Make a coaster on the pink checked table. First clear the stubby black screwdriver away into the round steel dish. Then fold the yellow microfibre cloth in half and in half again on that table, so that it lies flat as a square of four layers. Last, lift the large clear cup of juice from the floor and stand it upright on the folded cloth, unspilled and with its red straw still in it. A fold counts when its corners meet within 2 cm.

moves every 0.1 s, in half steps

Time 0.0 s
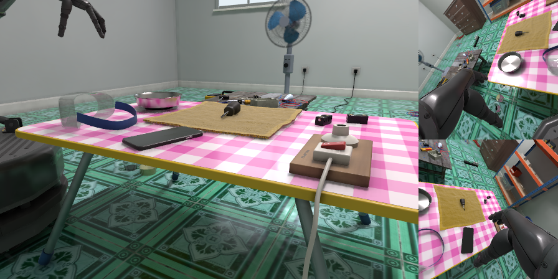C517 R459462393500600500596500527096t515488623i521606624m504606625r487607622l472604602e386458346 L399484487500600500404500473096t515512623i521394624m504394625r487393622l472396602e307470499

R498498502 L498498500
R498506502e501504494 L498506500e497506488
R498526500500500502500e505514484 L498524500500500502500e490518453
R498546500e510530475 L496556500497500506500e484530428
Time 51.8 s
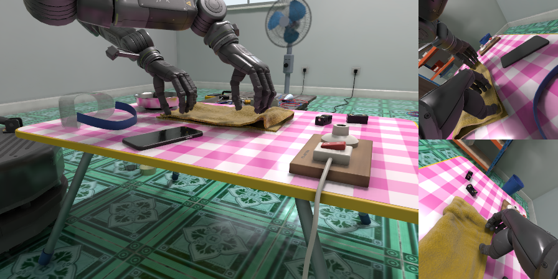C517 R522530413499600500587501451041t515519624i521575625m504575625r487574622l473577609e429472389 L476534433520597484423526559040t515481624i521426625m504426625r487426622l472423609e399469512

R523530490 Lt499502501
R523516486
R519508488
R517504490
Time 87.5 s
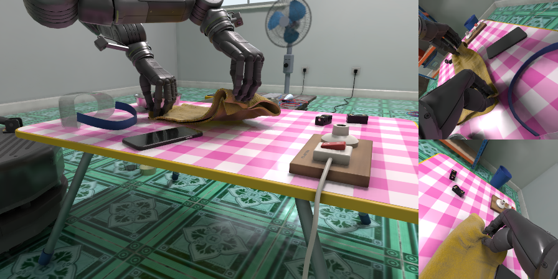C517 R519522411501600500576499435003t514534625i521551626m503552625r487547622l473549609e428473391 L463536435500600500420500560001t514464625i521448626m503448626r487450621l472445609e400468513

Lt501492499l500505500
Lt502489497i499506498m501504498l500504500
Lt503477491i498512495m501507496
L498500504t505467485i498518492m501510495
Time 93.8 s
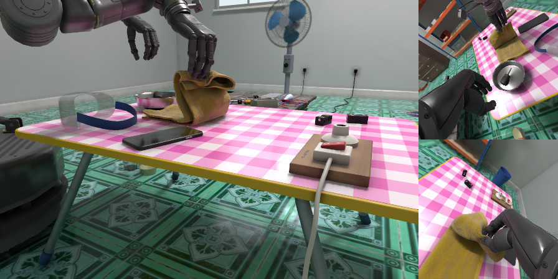C517 R492512429500600500578500438003t514534625i521551626m503552625r487547622l473549609e415482392 L441501503500600500409500542023t515472624i521434625m504434625r487434622l473432610e365445571

R442554538 L471496614500484500500
R453560531 L471494614500486500500
R461560524 L471494614500486500500
R470552517 L473494608500486500500
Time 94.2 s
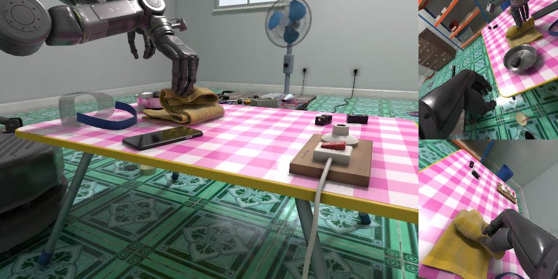C517 R482524436500600499579499438003t514534625i521551626m503552625r487547622l473549609e407487395 L435500526500600500405501532023t515472624i521434625m504434625r487434622l473432610e348435578

R479538512 L476496598500486500500
R489518507 L480494574500490500500
L487496549500492500500
L494496523
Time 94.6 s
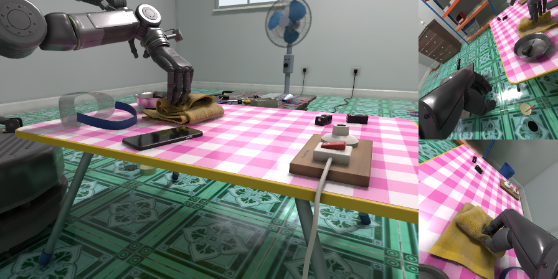C517 R479529438500600499578499438003t514534625i521551626m503552625r487547622l473549609e405488396 L431500542501600499403501525023t515472624i521434625m504434625r487434622l473432610e339428580

R500498498
hold
L498498498
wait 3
R500498498
L500498496
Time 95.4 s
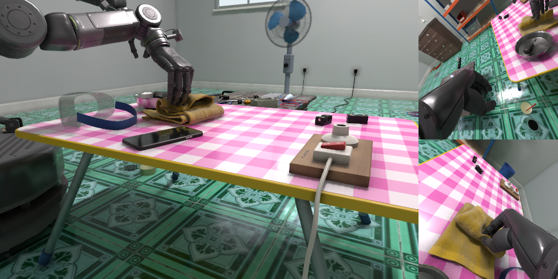C517 R479529438500600499579499438003t514534625i521551626m503552625r487547622l473549609e405488396 L431500543500600499403501524023t515472624i521434625m504434625r487434622l473432610e339428580

hold
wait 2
Rt504534485
Rt503523491i499490495m501499498r500506501l498506501
R500500498t501502498i500509500m500511500r499516501l498514501
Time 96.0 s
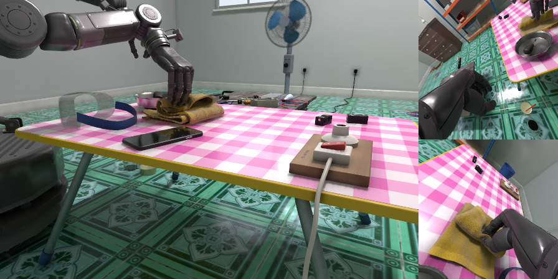C517 R479529438500600499579499438003t514534625i521552626m504552625r487549622l472551609e405488396 L431500543500600499403501524023t515472624i521434625m504434625r487434622l473432610e339428580

Rt500486500i500521500m500516501r499524500l500525500
Rt501482500i500520499m500519500r501517499
Rt501484500i500516499r501508499
Rt500495500i500506500m500507500r501505499l501504499
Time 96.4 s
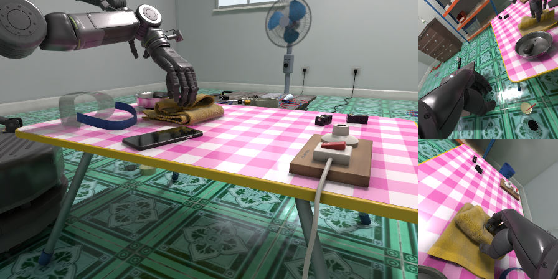C517 R480529438500600499579499438041t515518624i521575625m504574625r487571622l472575609e405488396 L431500543500600499403501524023t515472624i521434625m504434625r487434622l473432610e339428580

Ri500501500
R498498500r500503500l500501500
Rt500501500
Rm500499500
hold
R500500500
hold
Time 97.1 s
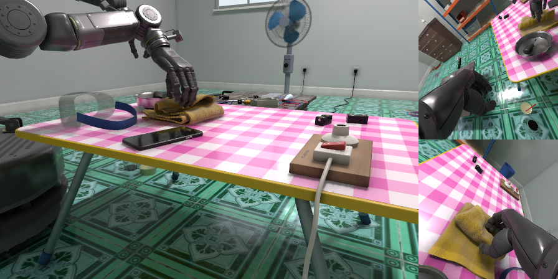C517 R479529438500600499579499438040t515519624i521575625m504574625r487575622l472577609e405488396 L431500543500600499403501524023t515472624i521434625m504434625r487434622l473432610e339428580

hold
R496488500
R492474503
R487454507
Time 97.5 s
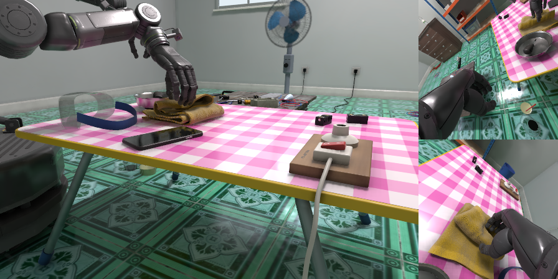C517 R479528438500600499579499438040t515519624i521575625m504574625r487575622l472577609e405488396 L431500543500600499403501524023t515472624i521434625m504434625r487434622l473432610e339428580

R485438511e512494505
R485428511
R485430509
R489444507
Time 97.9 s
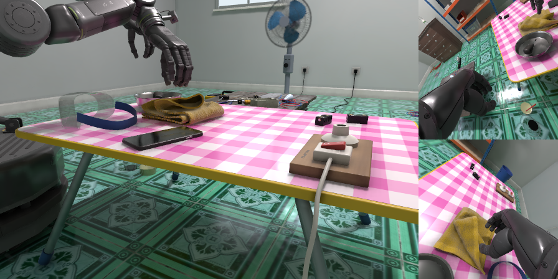C517 R476515440500600499579499438040t515519624i521575625m504574625r487575622l472577609e407487397 L431500543501600499403501524023t515472624i521434625m504434625r487434622l473432610e339428580

R493460505
R496478502
hold
hold
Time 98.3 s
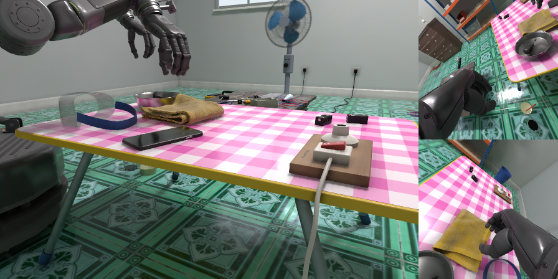C517 R475510441500600499579499438040t515519624i521575625m504574625r487575622l472577609e408486398 L431500543500600499403501524023t515472624i521434625m504434625r487434622l473432610e339428580

hold
hold
hold
hold
R488508503t500503500i500498500m500497500r500497500l500497500
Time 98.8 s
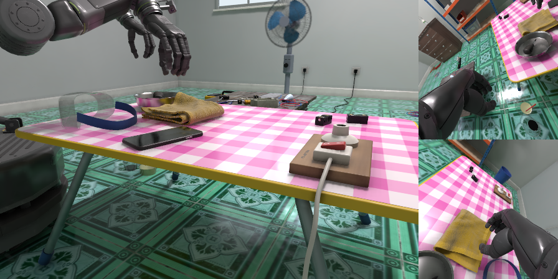C517 R475510441500600499579499438040t515519624i521575625m504574625r487575622l472576609e408486398 L431500543500600499403501524023t515472624i521434625m504434625r487434622l473432610e339428580

R473520505t500505500i500496500m500495500r500495500l500495500
R457534512502498500500t500505500i500496500m500495500r500495500l500495500
R446542515t500505500i500496500m500496500r500495500l500496500
R442548514i500496500r500497500
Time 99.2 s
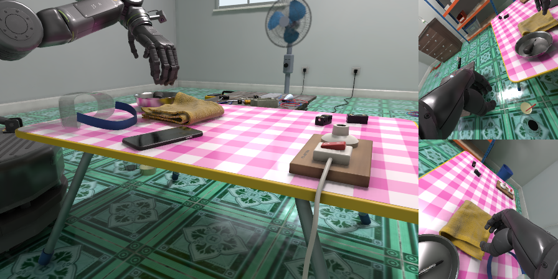C517 R466517444500600500579500439029t515525624i521569625m504568625r487568622l472570609e401489398 L431500543500600499403501524023t515472624i521434625m504434625r487434622l473432610e339428580

R446552513500498500500t500507499m500498500e463514492
R455558512t500501500i500499500m500499500e469510491
R469560509t500505499i500498500m500499500
R481550504t500498500i500499500
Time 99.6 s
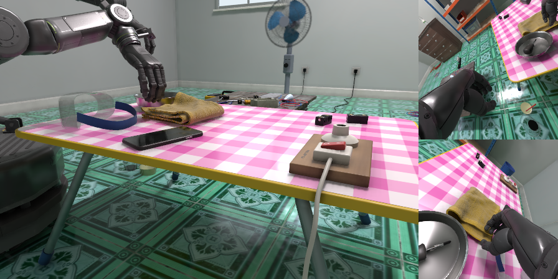C517 R458529446500600500580500439022t515530624i521567625m504566625r488567622l472570609e394491396 L431500543501600499403501524023t515472624i521434625m504434625r487434622l473432610e339428580

R490536501
R496524500
R500518500m500501500
hold
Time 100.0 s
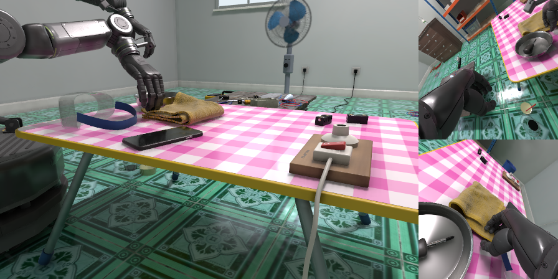C517 R458534446500600500580500440024t515527624i521566625m504566625r488567622l472570609e392492396 L431500543501600499403501524023t515472624i521434625m504434625r487434622l473432610e339428580

R500502498
hold
Ri500501500
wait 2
R500500500m500501501
hold
R500502500i500501501
hold
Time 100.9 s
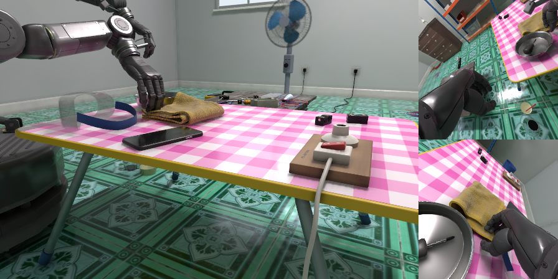C517 R458535446500600500580500439025t515527624i521567625m504567625r488567622l472570609e392492396 L431500543500600499403501524023t515472624i521434625m504434625r487434622l473432610e339428580

R498500498
hold
Rm501501500
hold
Rt500502500i500496500m500497500r500497500l500497500
R500502498496498496500t500504500i500493499m500495500r500495500l500495500
R502502498493498491500i500493499r500495500l500495500
